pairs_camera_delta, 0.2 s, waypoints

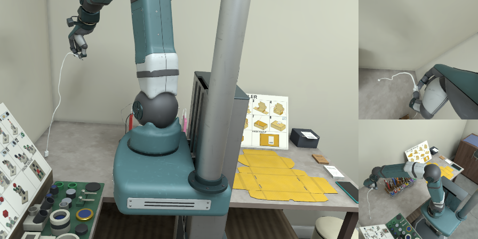R -378 -232 1139, 1 92 40, -71 -28 65, 3, tips 18 33 107, 18 57 108, 7 45 63. Base. Camera 707, 10 -93 -37

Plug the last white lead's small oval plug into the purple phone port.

position x=+17 y=-24 z=-35 rotation rx=-0.4 ry=-0.2 rz=-0.2 grip=-3 thumb thumb_x=+1 thumb_y=+16 thumb_z=-10 index index_x=+3 index_y=-16 index_z=-11 middle middle_x=+0 middle_y=-1 middle_z=+1 | base forward=+0 left=+0 turn_left=+0.0
